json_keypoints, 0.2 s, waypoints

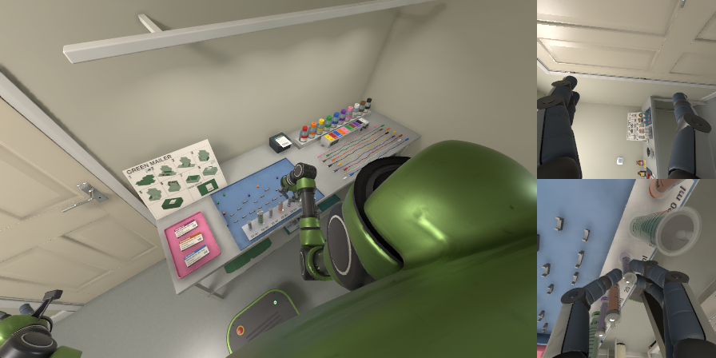R 460 -413 97, -9 -6 -99, -86 -50 11, 10, tips 0 -14 143, 12 12 146, -12 14 145. L 467 483 388, 83 56 0, 0 0 -100, 126, tips 0 75 145, 12 -74 147, -12 -74 147. Base. Head -33 52. Camera 95 -42 899, 52 -34 -78, -55 -84 0
{"right": {"points": [470.6, -406.2, 216.8, 472.8, -405.5, 95.9, 446.7, -420.9, 99.1], "thumb": [0.0, -14.2, 143.3], "index": [11.5, 12.3, 145.6], "middle": [-11.5, 14.5, 145.3]}, "left": {"points": [367.9, 415.5, 388.0, 467.4, 482.5, 314.9, 467.4, 482.7, 460.9], "thumb": [0.0, 75.2, 145.4], "index": [11.5, -74.1, 146.5], "middle": [-11.5, -74.1, 146.5]}, "base": [0.0, 0.0, 0.000], "head": [-0.579, 0.901]}

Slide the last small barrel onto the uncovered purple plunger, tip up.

{"right": {"points": [470.2, -405.4, 222.0, 477.0, -401.8, 100.4, 441.5, -423.1, 104.9], "thumb": [0.0, -21.2, 143.3], "index": [11.5, 21.3, 145.6], "middle": [-11.5, 21.5, 145.3]}, "left": {"points": [368.0, 415.5, 388.2, 467.4, 482.5, 315.0, 467.4, 482.7, 461.1]}, "base": [0.1, -0.1, 0.000]}
